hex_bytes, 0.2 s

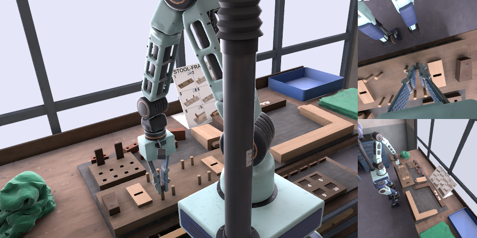R -101 636 849, 0 100 0, -87 0 -49, 11. Base. Camera 731, -3 43 90, 100 7 0

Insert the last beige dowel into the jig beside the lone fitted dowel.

800800880800800800FFF800800800
